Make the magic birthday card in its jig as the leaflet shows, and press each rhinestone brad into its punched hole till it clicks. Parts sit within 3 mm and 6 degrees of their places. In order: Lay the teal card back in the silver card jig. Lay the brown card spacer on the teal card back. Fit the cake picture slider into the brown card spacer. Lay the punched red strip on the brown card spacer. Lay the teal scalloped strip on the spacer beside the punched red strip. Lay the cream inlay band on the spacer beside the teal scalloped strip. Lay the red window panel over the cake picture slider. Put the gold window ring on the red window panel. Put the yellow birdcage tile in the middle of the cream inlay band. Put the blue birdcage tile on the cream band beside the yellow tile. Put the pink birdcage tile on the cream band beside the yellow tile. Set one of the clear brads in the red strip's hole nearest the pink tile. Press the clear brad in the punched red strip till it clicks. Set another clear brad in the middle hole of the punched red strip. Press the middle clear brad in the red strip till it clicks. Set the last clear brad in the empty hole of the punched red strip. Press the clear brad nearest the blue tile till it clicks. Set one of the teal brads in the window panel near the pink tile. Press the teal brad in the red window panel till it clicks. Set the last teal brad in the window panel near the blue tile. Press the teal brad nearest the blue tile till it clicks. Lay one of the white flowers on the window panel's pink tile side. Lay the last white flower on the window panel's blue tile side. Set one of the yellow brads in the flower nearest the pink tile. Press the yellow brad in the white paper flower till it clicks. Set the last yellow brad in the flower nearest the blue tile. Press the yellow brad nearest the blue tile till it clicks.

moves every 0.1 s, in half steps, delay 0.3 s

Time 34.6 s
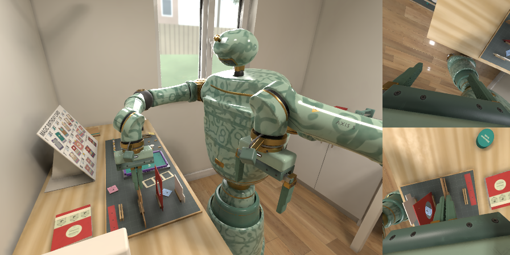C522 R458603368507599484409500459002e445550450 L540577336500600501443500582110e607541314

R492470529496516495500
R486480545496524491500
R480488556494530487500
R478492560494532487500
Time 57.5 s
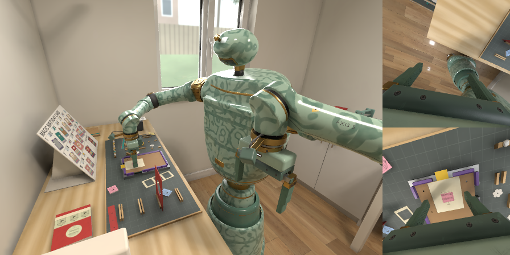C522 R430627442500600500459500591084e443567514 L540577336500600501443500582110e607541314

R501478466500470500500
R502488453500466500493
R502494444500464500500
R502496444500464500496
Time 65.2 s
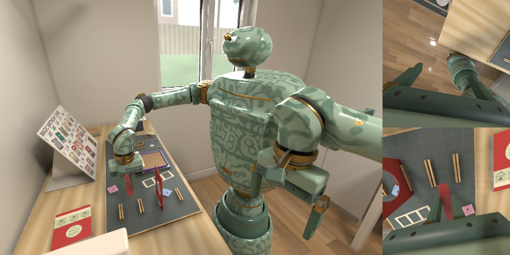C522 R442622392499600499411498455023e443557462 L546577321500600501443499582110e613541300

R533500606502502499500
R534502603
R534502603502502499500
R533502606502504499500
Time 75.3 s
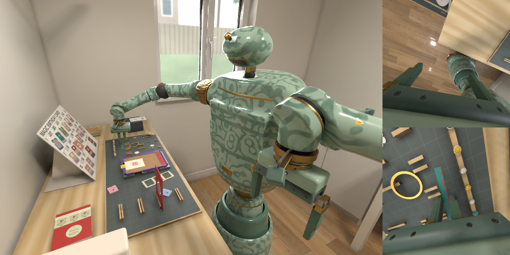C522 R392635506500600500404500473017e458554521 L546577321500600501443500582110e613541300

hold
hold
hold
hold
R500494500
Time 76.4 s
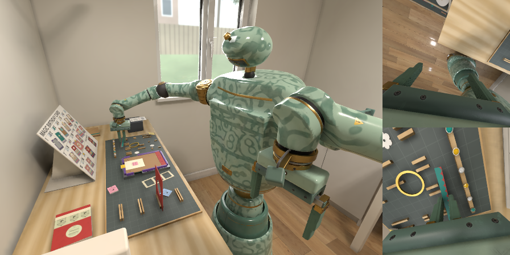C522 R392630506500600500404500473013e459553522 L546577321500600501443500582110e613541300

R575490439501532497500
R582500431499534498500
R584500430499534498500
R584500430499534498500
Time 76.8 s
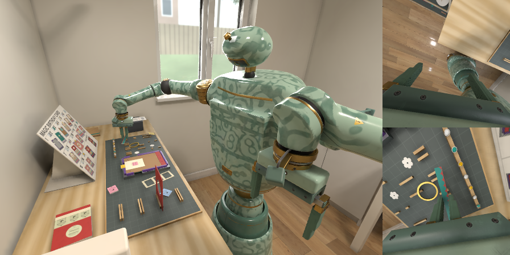C522 R403623496500600501400500491013e465549530 L546577321500600501443500582110e613541300

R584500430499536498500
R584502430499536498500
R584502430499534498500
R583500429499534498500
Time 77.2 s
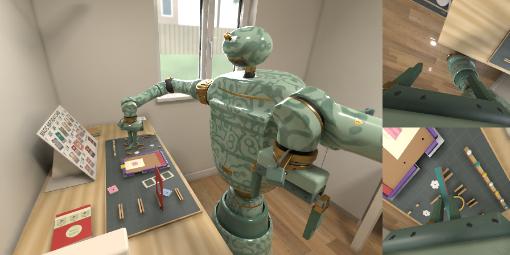C522 R418623484499600501401499513013e468548533 L546577321500600501443500582110e613541300

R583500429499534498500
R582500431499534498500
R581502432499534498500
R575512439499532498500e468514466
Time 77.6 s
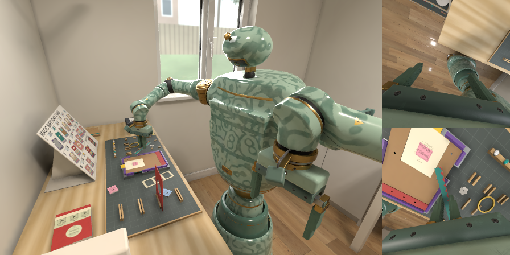C522 R436623469500600500407499537013e468548532 L546577321500600501443500582110e613541300

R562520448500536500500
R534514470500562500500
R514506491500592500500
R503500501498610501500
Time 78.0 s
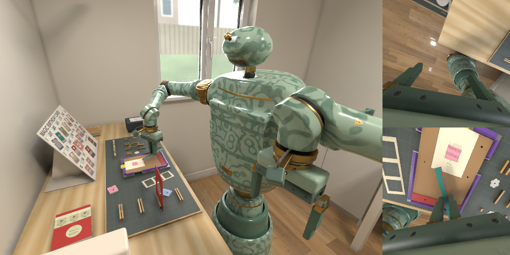C522 R452625456500600500419500558013e462551527 L546577321500600501443500582110e613541300

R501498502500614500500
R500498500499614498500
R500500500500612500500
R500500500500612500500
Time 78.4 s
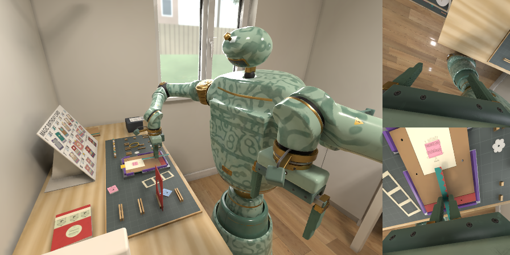C522 R455626454500600500472500596013e460553524 L546577321500600501443500582110e613541300

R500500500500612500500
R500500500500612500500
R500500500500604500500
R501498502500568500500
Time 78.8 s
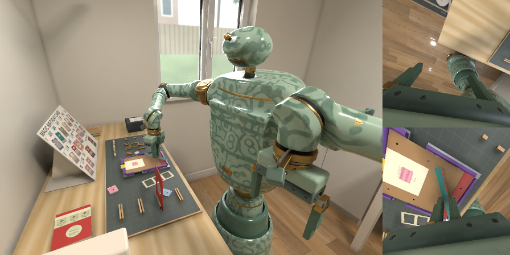C522 R455626454500600500560500580013e461555524 L546577321500600501443500582110e613541300

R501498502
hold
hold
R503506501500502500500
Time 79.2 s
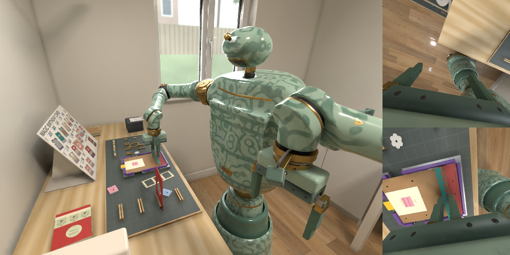C522 R455626454500600500591500541013e461555525 L546577321500600501443500582110e613541300

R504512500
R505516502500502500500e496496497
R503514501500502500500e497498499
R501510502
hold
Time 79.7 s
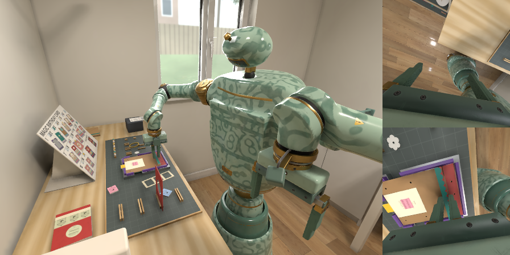C522 R455627454500600500592500540013e461556524 L546577321500600501443500582110e613541300

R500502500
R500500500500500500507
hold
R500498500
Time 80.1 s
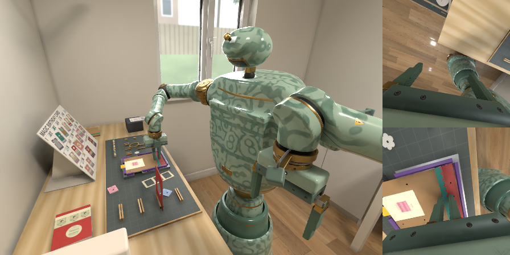C522 R456630454500600500592500540013e461556524 L546577321500600501443500582110e613541300

R500494500
R500488500
R500484500
R500486500
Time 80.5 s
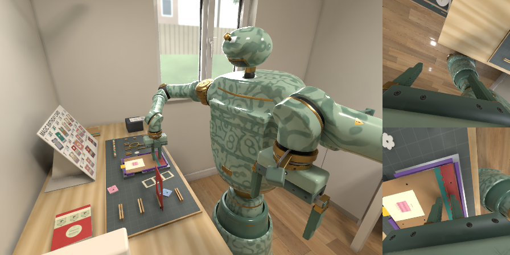C522 R455630454500600500592500540020e461556524 L546577321500600501443500582110e613541300

R503492501
hold
hold
hold
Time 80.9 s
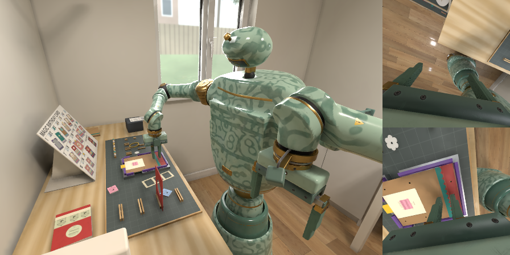C522 R455627454500600500592500539020e461555524 L546577321500600501443500582110e613541300

hold
hold
R501498502
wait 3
R504486476500494500500
R511474448500488500513
R518478422500484500500
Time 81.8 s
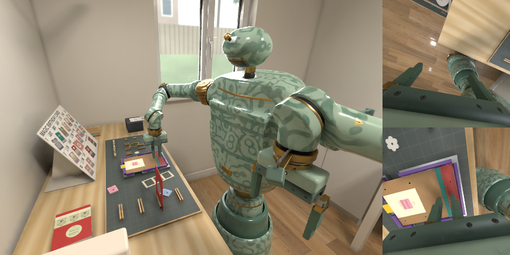C522 R456627454500600500592500540020e461555525 L546577321500600501443500582110e613541300

R522492407500482500526
R523498400500480500500
R521504401500482500516e458524394
R517516416498484501500
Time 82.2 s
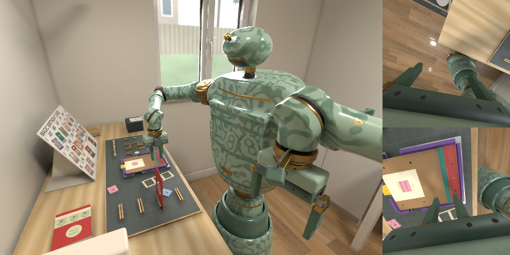C522 R458623442500600500588500548046e455558517 L546577321500600501443500582110e613541300

R514526438498486501500
R510520466
R504508489
hold
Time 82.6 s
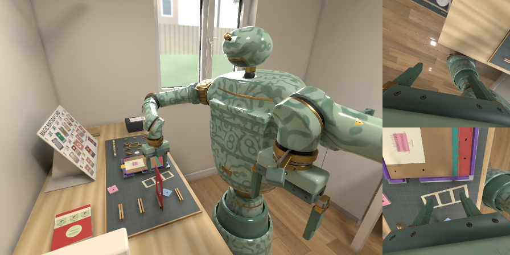C522 R462625423500600500581500558064e447564496 L546577321500600501443500582110e613541300

hold
R500512500
R498526501
R499534503
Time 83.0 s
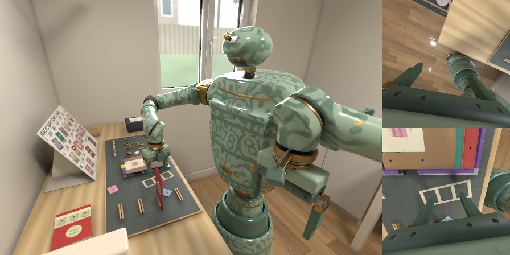C522 R463627420500600500580500560064e446566491 L546577321500600501443500582110e613541300

R501532502
R502522499
R500512500
R500506500
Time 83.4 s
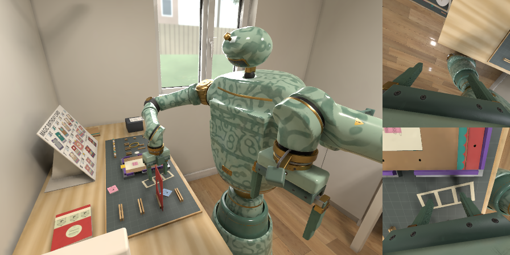C522 R463633421500600500580500560064e447568491 L546577321500600501443500582110e613541300

R501502502
R501502502500500500497
hold
R501502502500500500497
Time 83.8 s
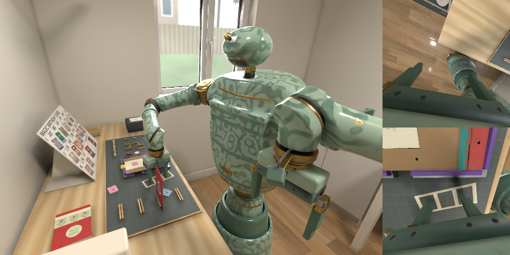C522 R463635420500600500580500560063e447570491 L546577321500600501443500582110e613541300

hold
R501502502500500500497
hold
R500502500500500500497
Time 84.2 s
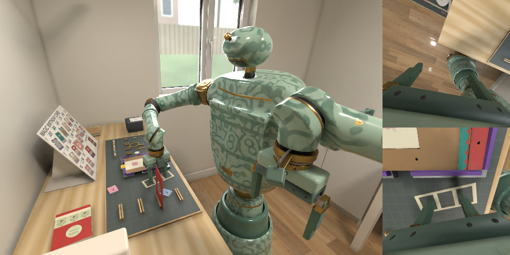C522 R463635420500600500580500560057e447570491 L546577321500600501443500582110e613541300

hold
R500502500500498500497
hold
hold
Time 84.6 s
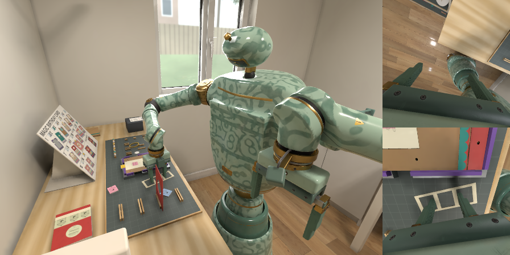C522 R463635420500600500580500560053e447570491 L546577321500600501443500582110e613541300

hold
R500482504
R495462509500496500500
R488442521498484501500
R484440532500474500500
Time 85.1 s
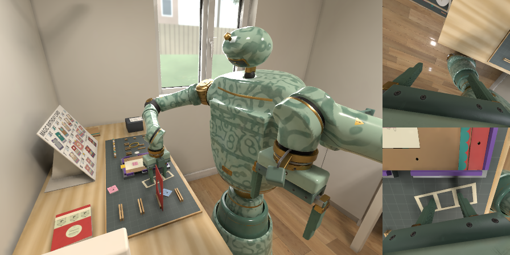C522 R463635420500600500580500561053e447570491 L546577321500600501443500582110e613541300

R482458536500466500500
R483484533500462500500
R483496530500462500500
R485500529502462499500
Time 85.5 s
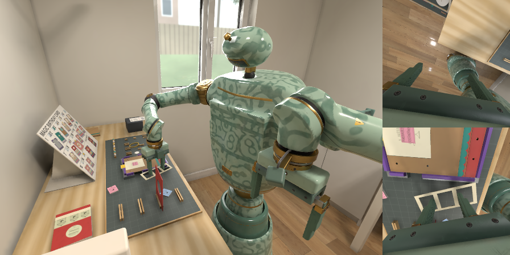C522 R461625424499600499573501568053e447563496 L546577321500600501443500582110e613541300

R485500529502462499500
R485500529500462500500
R485498529500460500500
R485498529501460502500
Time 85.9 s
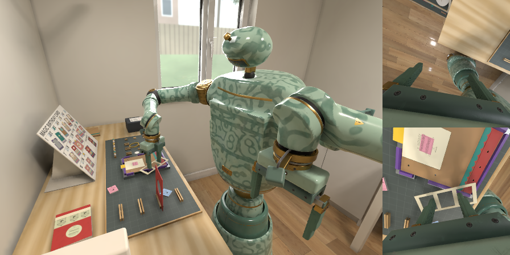C522 R457623431500600500551500586053e448559503 L546577321500600501443500582110e613541300

R485500529501462502500
R485500529500462500500
R485500529500462500500
R483498530500462500500
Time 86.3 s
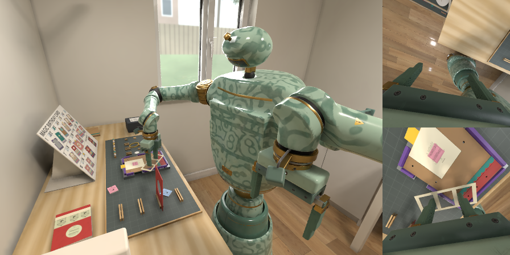C522 R454623437500600500525500597053e451556509 L546577321500600501443500582110e613541300

R483498530500462500500
R485500529500460500500
R486506527500460500500
R487512524501462502500
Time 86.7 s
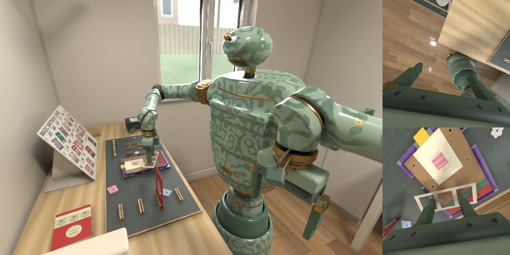C522 R450623443500600500497500600053e453554515 L546577321500600501443500582110e613541300

R490512520501470502500
R494510514500478500500
R496506506500488500500
hold
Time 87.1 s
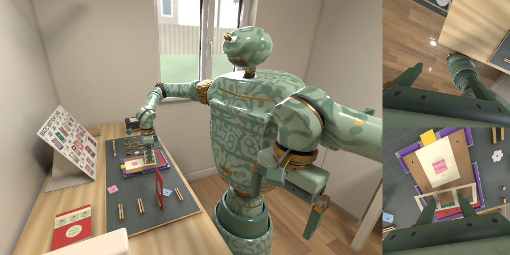C522 R447624449500600500469500595053e456553519 L546577321500600501443500582110e613541300

hold
hold
R504508503
R504516503
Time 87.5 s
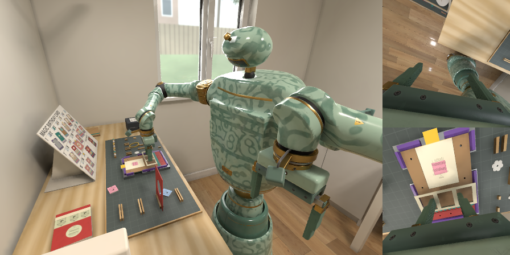C522 R446626450499600500459500591053e457553520 L546577321500600501443500582110e613541300

R504520503e497496499
R503516501e496496497
R503510501e500502500
R505506502
R506502504
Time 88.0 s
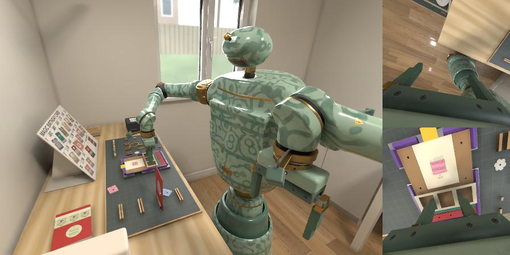C522 R447629451499600500459500591053e457553520 L546577321500600501443500582110e613541300

hold
hold
R503500501500500500507
hold
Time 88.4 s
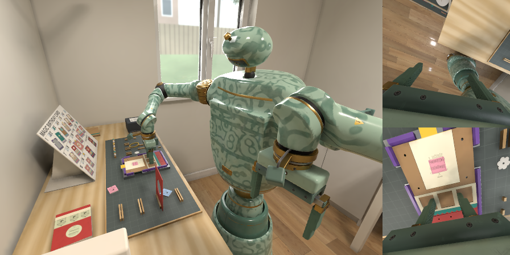C522 R447630451499600500459500591053e457553520 L546577321500600501443500582110e613541300

R500498500
R500492500
R500486500
R500482500
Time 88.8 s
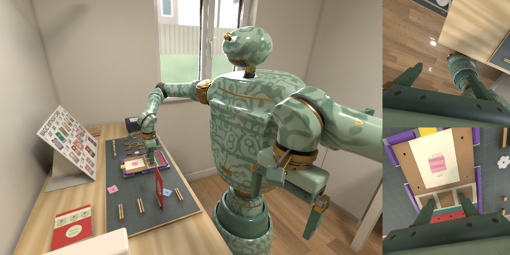C522 R448630451499600500459500591060e457553520 L546577321500600501443500582110e613541300

R500482500
hold
hold
hold
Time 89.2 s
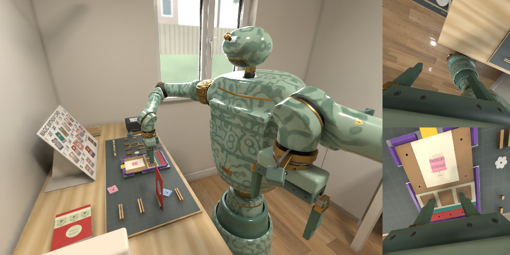C522 R448628451499600500459500591060e457553520 L546577321500600501443500582110e613541300

R503502501
R505502502500502500526
R506504504
R506504504
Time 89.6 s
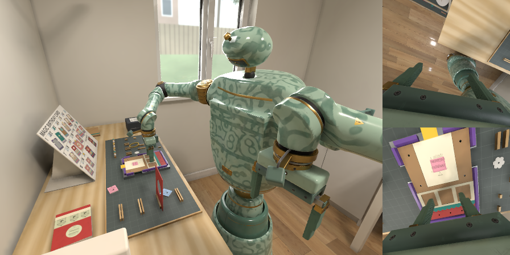C522 R448627451499600500459500591060e457552521 L546577321500600501443500582110e613541300

R504506503
R503506501
R503508501
R504508503
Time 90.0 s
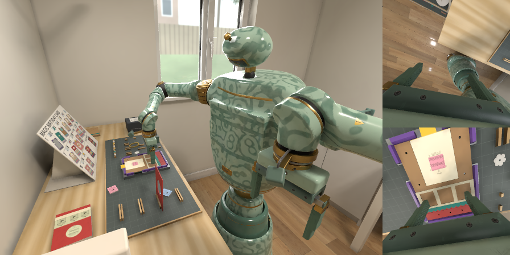C522 R449628452499600500460500592086e458552521 L546577321500600501443500582110e613541300

R505504502
R508500503
hold
R504500503
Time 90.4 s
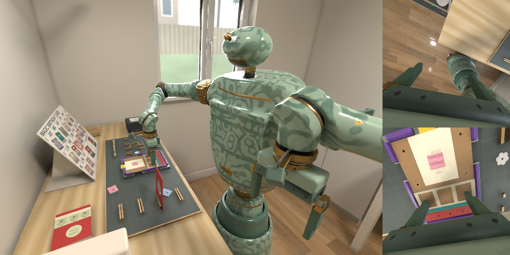C522 R449629452499600500460500592086e458553521 L546577321500600501443500582110e613541300

hold
hold
R500492500
R497486499
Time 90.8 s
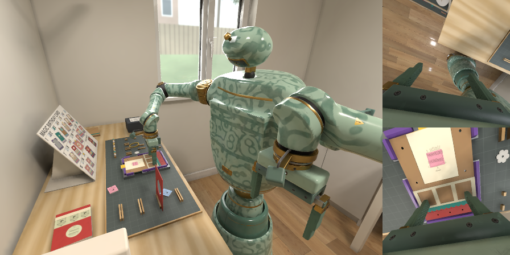C522 R450629452499600500460500592086e458553521 L546577321500600501443500582110e613541300

R497482499
R497484499
R499488498
hold
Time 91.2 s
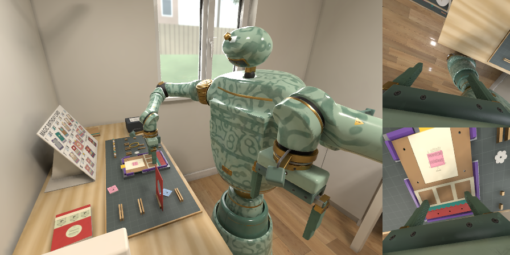C522 R450628452499600500460500592086e458553522 L546577321500600501443500582110e613541300

hold
hold
R500506500500502500500
R498512501500504500500
R497518499500506500500
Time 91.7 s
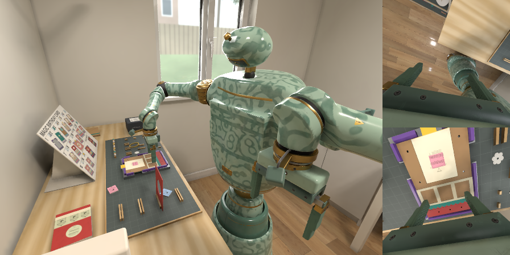C522 R450626452499600500460500592086e458552522 L546577321500600501443500582110e613541300

R497518499
R503512501500502500500
R506504504
hold
